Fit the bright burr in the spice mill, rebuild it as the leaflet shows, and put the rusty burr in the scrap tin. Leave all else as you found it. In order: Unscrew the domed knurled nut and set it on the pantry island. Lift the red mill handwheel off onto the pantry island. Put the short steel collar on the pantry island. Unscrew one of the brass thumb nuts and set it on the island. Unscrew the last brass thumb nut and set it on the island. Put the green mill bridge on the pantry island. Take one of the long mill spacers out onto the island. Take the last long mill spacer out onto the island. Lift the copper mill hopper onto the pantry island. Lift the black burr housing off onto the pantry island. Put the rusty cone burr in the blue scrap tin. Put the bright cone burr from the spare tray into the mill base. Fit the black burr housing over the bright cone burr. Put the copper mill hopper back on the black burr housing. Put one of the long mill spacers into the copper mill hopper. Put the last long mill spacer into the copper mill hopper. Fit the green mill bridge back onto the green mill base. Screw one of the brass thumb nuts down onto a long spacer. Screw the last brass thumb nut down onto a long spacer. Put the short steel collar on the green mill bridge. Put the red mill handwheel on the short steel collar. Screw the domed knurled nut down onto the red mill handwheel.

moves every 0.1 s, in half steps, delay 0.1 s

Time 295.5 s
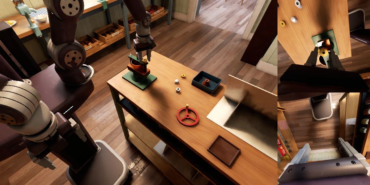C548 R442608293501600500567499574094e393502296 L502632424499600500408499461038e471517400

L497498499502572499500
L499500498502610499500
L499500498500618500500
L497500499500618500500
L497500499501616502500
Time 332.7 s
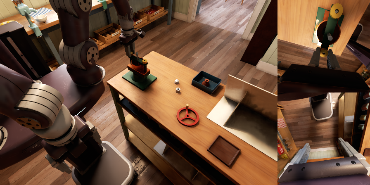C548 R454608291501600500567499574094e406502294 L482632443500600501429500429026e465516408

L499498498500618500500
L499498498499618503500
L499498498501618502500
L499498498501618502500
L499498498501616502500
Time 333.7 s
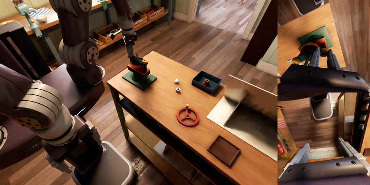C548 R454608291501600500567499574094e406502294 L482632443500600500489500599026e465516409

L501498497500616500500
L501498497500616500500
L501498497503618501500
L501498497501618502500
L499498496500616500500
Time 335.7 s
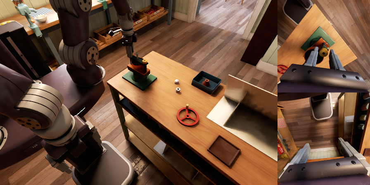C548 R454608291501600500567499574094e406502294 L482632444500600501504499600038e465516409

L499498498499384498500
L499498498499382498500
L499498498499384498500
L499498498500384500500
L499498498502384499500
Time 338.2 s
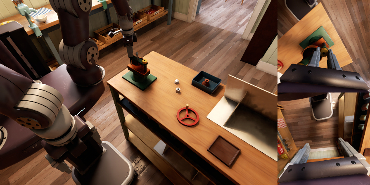C548 R454608291501600500567499574094e406502294 L482632443501600500512500599026e465516409

L499500498503616501500
L499500498503618501500
L499500498501618502500
L499500498501616502500
L499500498500608500500
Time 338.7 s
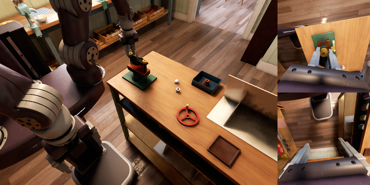C548 R454608291501600500567499574094e406502294 L482632443500600500595500532026e465517409

L499500498500568500500
hold
hold
hold
L499500498500450500515
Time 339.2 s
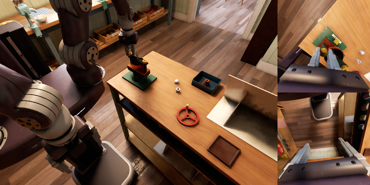C548 R454608291501600500567499574094e406502294 L482632443500600500598500481026e465517409

L499500498500400500512
L499498498500384500500
L499498498502382499500
L499498498502384499500
L501498497499384498500
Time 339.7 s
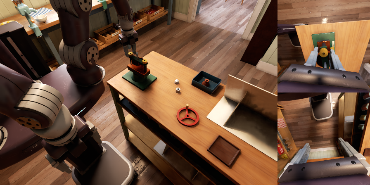C548 R454608291501600500567499574094e406502294 L482632444500600500581500559038e465517409

L501498497499382498500
L499498498500382500500
L499498498500384500500
L499498498501384497500
L499498498501384497500
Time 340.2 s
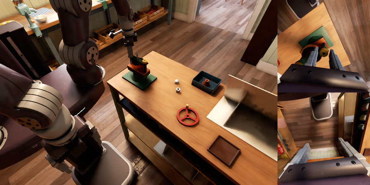C548 R454608291501600500567499574094e406502294 L482632443500600500482500598038e466517409

L499498498499384498500
L499498498499382498500
L499498498500384500500
L499498498500384500500
L499498498499382498500
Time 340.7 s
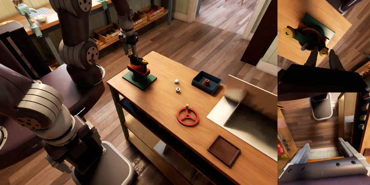C548 R454608291501600500567499574094e406502294 L482632443500600501404500527038e466516409

L498498497501384497500
L498498497502384499500
L499498498500384500500
L499498498499398498462
L501498497499482498500
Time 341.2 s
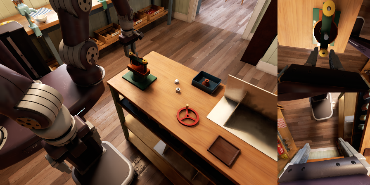C548 R454608291501600500567499574094e406502294 L482632443499600500434500425038e466517409

L501500497500570500500
L499500498501610502500
L499500498501618502500
L499500498500618500500
L499500498501616502500
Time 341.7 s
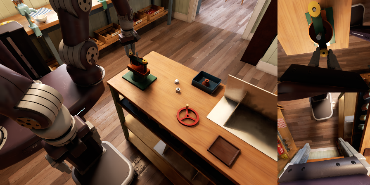C548 R454608291501600500567499574094e406502294 L482632444500600501405500468027e466517409

L499500498501616502500
L499500498501616502500
L499500498501618502500
L498500497502618503500
L498500497502616503500
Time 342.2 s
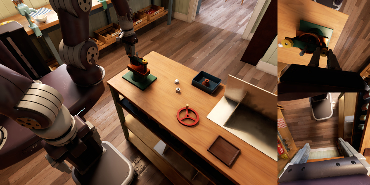C548 R454608291501600500567499574094e406502294 L482632444501600500430501571027e465516409

L499500498502618503500
L499500498501618502500
L499500498501616502500
L499500498501616502500
L499500498501616502500
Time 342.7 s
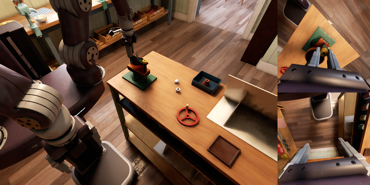C548 R454608291501600500567499574094e406502294 L482632443501600500533500594027e465517409

L499500498501618502500
L499500498501618502500
L499500498501616502500
L499500498501608502500
L499500498501568502500
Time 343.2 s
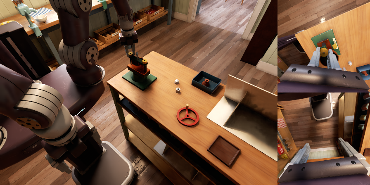C548 R454608291501600500567499574094e406502294 L482632443500600499600500501027e466517409

L499498498500524500500
hold
hold
L499498498500450500515
L499498498500400500511
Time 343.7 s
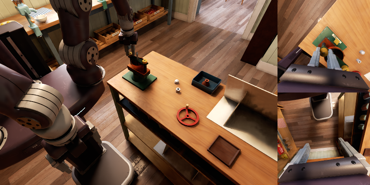C548 R454608291501600500567499574094e406502294 L482632443500600499598500480027e465517409

L499498498502384499500
L499498498502382499500
L499498498499382498500
L499498498499384498500
L499500498500382500500
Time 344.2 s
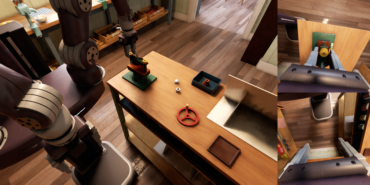C548 R454608291501600500567499574094e406502294 L482632443501600500566500575038e465517409

L499500498500382500500
L501498497499384498500
L499498498501384497500
L499498498500382500500
L499498498499382498500
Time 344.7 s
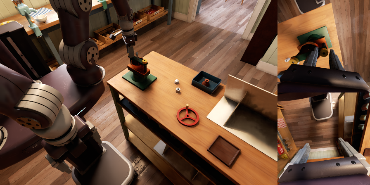C548 R454608291501600500567499574094e406502294 L482633443501600501461500592038e465517409

L499498498501384497500
L499498498500384500500
L499498498499384498500
L499498498501384497500
L499498498500384500500
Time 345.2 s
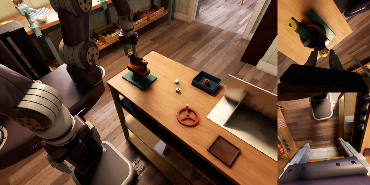C548 R454608291501600500567499574094e406502294 L482633444500600501400500505038e466517409

L501498497499382498500
L501498497501382497500
L498498497500400500462
L498498497500482500500
L499498498500572500500
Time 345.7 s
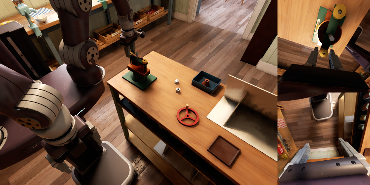C548 R454608291501600500567499574094e406502294 L482632443499600500448500415026e466517409

L499498498500610500500
L499498498501618502500
L499498498501618502500
L499498498501618502500
L499498498501618502500
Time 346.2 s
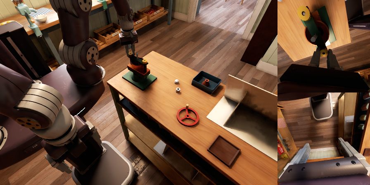C548 R454608291501600500567499574094e406502294 L482632443500600501401500489025e466517409

L499498498501616502500
L499498498501616502500
L499498498501616502500
L499498498502616503500
L499498498502616503500
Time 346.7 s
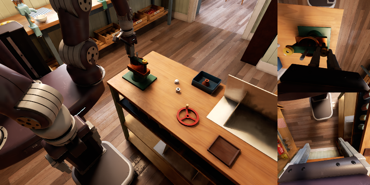C548 R454608291501600500567499574094e406502294 L482633443501600500447501585025e465517409

L499500498501618502500
L499500498503618501500
L499500498503618501500
L499500498503618501500
L499500498503616501500
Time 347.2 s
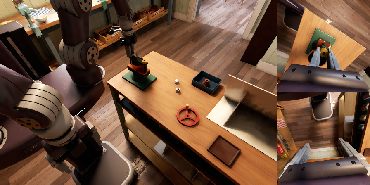C548 R454608291501600500567499574094e406502294 L482633443501600499554500584025e465517410

L499500498503616501500
L499500498503616501500
L499500498503610501500
L499498498503568501500
hold
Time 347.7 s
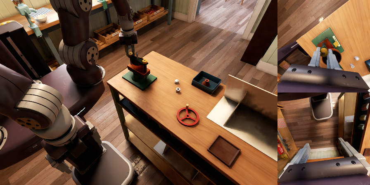C548 R454608291501600500567499574094e406502294 L482633443500600499600500490025e466517409

hold
L499498498500500500500
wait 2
L499498498500450500515
L499498498502400499513
L499498498502384499500
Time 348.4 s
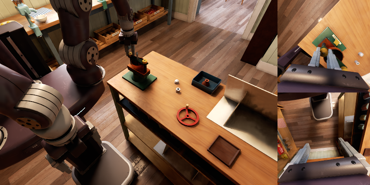C548 R454608291501600500567499574094e406502294 L482633443500600500600500496037e466517409

L501498497499384498500
L501498497499384498500
L499498498500382500500
L499498498500382500500
L499498498499384498500
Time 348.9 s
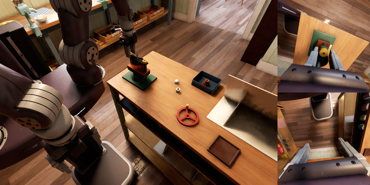C548 R454608291501600500567499574094e406502294 L482633443500600500547500588038e466517409

L499500498501384497500
L499500498500384500500
L498498497499382498500
L499498498499382498500
L499498498499384498500
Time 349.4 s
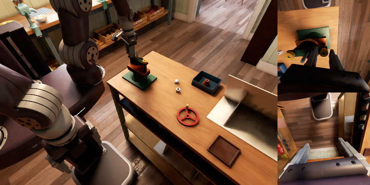C548 R454608291501600500567499574094e406502294 L482633443500600501441500581038e466517409

L499498498500384500500
L499498498500382500500
L499498498502382499500
L499498498501384497500
L499498496501384497500
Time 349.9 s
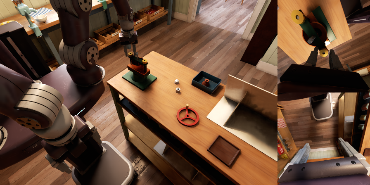C548 R454608291501600500567499574094e406502294 L482633444499600501402500482038e466517409

L498498497499384498500
L499498498500400500462
L499498498500478500500
L499498498500562500500
L499498498500600500500
